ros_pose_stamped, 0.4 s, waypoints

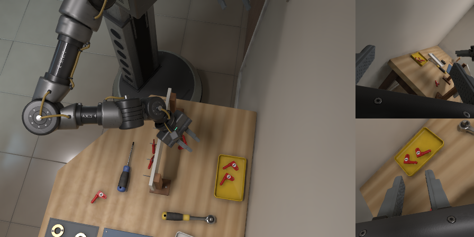R 502 -361 224, 70 13 -70, -2 -98 -20, 31. L 302 189 225, 83 -56 1, -52 -75 40, 110. Camera 652 -636 1325, -21 27 -94, 79 62 0
right_pose: {position: {x: 0.5024, y: -0.3608, z: 0.2238}, orientation: {x: -0.921, y: 0.046, z: -0.377, w: 0.089}}
right_gripper: {position: 0.0312}
left_pose: {position: {x: 0.3023, y: 0.1886, z: 0.2252}, orientation: {x: 0.699, y: -0.065, z: 0.623, w: 0.345}}
left_gripper: {position: 0.1100}

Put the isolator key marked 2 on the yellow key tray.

right_pose: {position: {x: 0.3822, y: -0.4309, z: 0.2580}, orientation: {x: -0.856, y: -0.004, z: -0.469, w: 0.218}}
left_pose: {position: {x: 0.3020, y: 0.1886, z: 0.2253}, orientation: {x: 0.699, y: -0.064, z: 0.623, w: 0.344}}
